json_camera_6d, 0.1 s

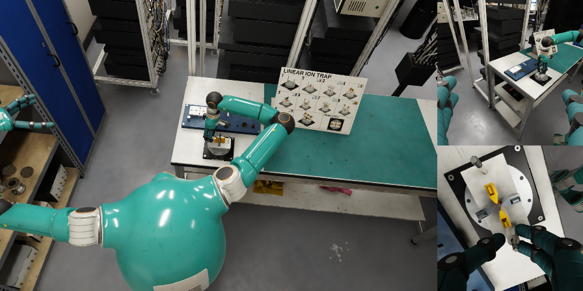R -36 -44 1448, -8 62 78, -40 70 -59, 11, tips 0 -14 145, 12 14 146, -12 14 146. L -605 -114 1028, 69 -30 65, 66 63 -41, 126, tips 0 75 145, 12 -74 147, -12 -74 147. Base. Camera 1272, 5 -56 -83
{"right": {"position": [-0.036, -0.044, 1.448], "rotation": [0.911, 0.363, -0.196, -0.405, 0.697, -0.592], "gripper": 0.011, "thumb": [0.000, -0.014, 0.145], "index": [0.012, 0.014, 0.146], "middle": [-0.012, 0.014, 0.146]}, "left": {"position": [-0.605, -0.114, 1.028], "rotation": [0.293, -0.714, -0.636, 0.657, 0.634, -0.408], "gripper": 0.126, "thumb": [0.000, 0.075, 0.145], "index": [0.012, -0.074, 0.147], "middle": [-0.012, -0.074, 0.147]}, "base": [0.000, 0.000, 0.000]}

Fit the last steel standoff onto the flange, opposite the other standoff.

{"right": {"position": [-0.035, -0.048, 1.442], "rotation": [0.911, 0.363, -0.196, -0.405, 0.697, -0.592], "gripper": 0.014, "thumb": [0.000, -0.016, 0.145], "index": [0.012, 0.016, 0.146], "middle": [-0.012, 0.014, 0.146]}, "left": {"position": [-0.605, -0.114, 1.028], "rotation": [0.293, -0.714, -0.636, 0.657, 0.634, -0.408], "gripper": 0.126, "thumb": [0.000, 0.075, 0.145], "index": [0.012, -0.074, 0.147], "middle": [-0.012, -0.074, 0.147]}, "base": [0.000, 0.000, 0.000]}
